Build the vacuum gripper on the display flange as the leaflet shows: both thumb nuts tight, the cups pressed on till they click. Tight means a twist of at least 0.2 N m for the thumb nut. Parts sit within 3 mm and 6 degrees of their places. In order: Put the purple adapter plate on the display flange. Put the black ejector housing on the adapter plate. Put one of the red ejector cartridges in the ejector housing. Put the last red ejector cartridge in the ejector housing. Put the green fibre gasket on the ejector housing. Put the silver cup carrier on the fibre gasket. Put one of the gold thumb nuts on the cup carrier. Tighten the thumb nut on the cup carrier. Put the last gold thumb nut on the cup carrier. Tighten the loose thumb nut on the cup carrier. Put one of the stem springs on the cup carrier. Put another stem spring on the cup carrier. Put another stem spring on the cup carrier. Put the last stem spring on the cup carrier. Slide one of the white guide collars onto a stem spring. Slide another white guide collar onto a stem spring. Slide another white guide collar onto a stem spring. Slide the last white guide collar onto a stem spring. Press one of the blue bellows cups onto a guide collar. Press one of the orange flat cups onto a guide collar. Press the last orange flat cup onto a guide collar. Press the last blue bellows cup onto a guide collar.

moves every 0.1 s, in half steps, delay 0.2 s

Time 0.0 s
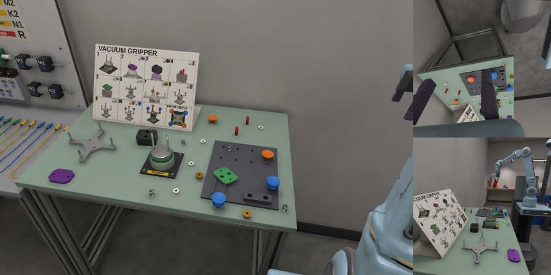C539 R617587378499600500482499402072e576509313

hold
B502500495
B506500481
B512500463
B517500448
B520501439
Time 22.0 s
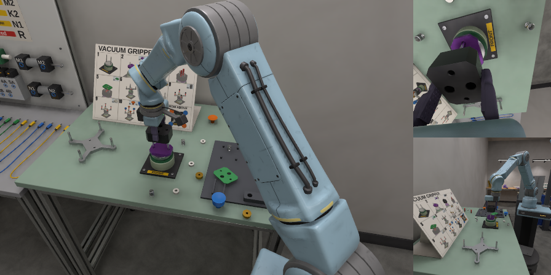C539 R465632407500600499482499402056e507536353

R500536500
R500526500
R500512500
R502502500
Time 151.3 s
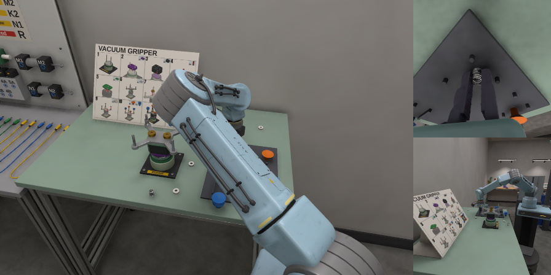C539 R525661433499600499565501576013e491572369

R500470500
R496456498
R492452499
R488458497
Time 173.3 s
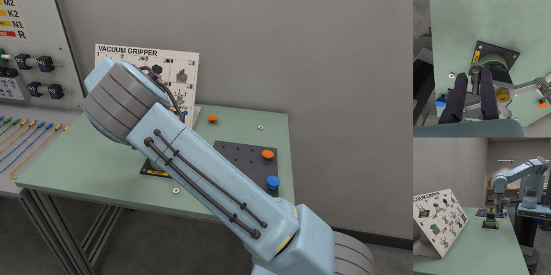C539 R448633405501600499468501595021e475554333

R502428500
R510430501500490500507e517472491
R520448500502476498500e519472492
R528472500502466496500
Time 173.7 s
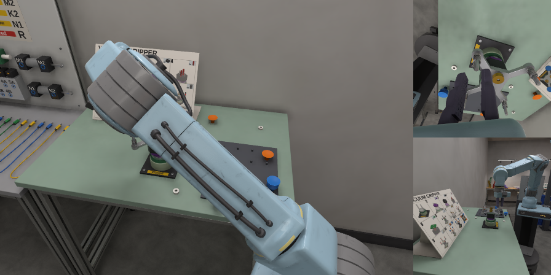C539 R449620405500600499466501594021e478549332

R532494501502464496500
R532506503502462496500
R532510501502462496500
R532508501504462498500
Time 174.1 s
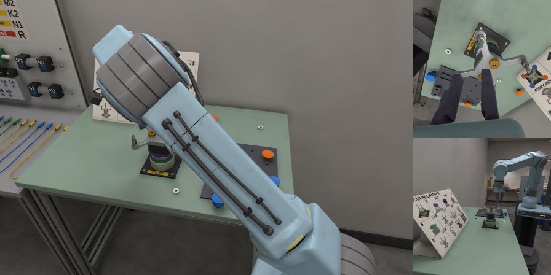C539 R455615405502600501444501583028e482543331

R532510499504464498500
R530510502502464498500
R530510502502464498500
R532508501504462498500
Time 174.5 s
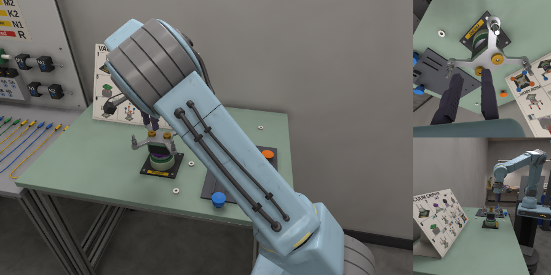C539 R462617405503600504423500563028e486539331

R532508501504462498500
R530508502504464498500
R530510502504464498500
R530510500504462498500
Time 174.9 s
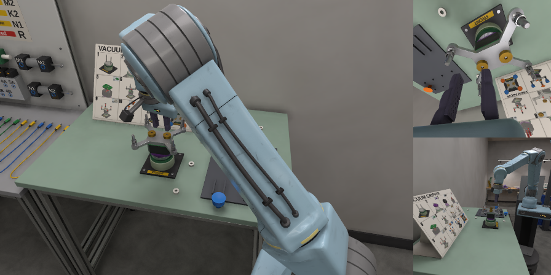C539 R468619406503600507409500542028e491535332

R532510503504462500500
R530508502504464500500
R532508499504464500500
R530510502502462500500
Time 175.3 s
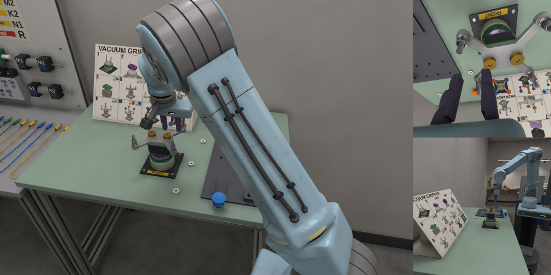C539 R475621406501599510401500511028e497531333

R530510502502464500500
R530510502504464500500
R530516502504462500500
R528528504504464502500
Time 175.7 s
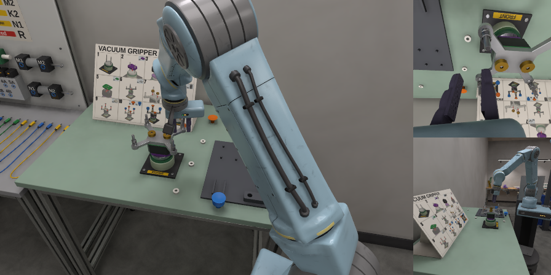C539 R482623407498599513401500483028e504528335

R527542506504464502500
R523562508502466500500
R517588513502470500500
R507602515502478502500
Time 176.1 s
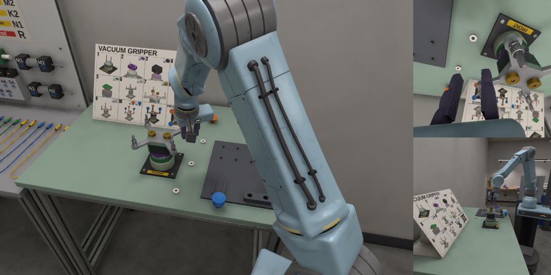C539 R487629407493599514409500460028e510526340

R501606514502486502500
R497592512
R495568508500498500500
R496540506
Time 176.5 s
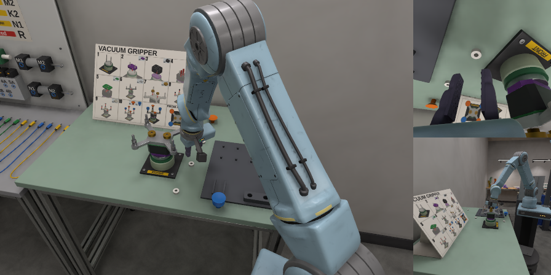C539 R489650410490599514417500444028e511536354

hold
R498504500
hold
hold
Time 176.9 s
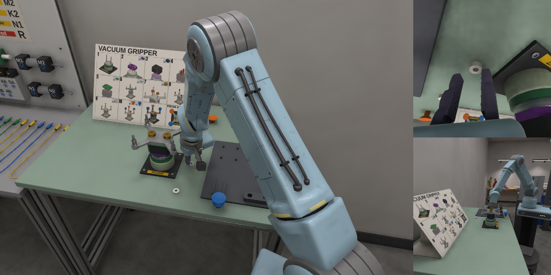C539 R489660412490599514418499443028e509542361

R500506500
R498510500500500502500
R496516502
R498518502500502500494
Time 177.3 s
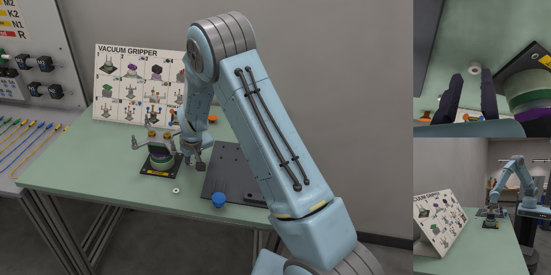C539 R488660412490599514418500443028e509542361

R500514502
R502506502
hold
hold
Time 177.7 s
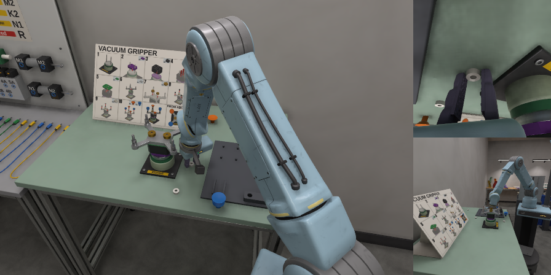C539 R488664412490599514417499444022e508545363

R500500502500500500487
hold
R500500500
hold
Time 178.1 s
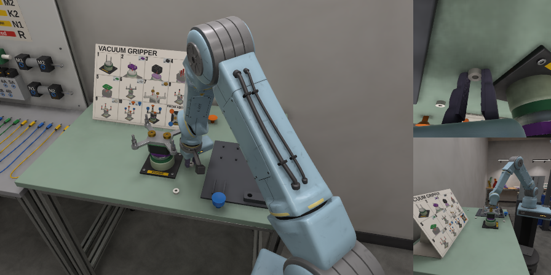C539 R488664412490599514417499444017e509545363

R500496500
R502486498
R504472496
R504458494
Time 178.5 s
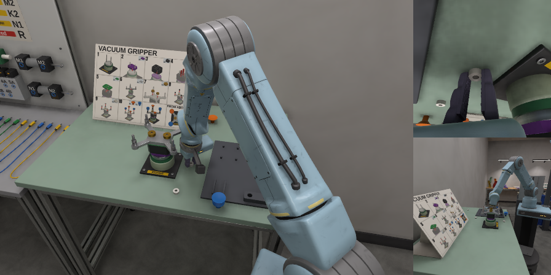C539 R488663412490599514417499444017e509545363

R504450494
R502456494
R500466496
R500482498
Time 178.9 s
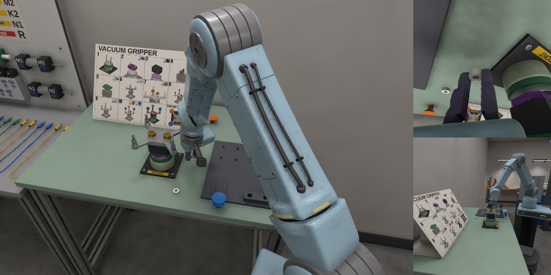C539 R489655411490598514417499444016e510539358

hold
R500500500
hold
R500496500
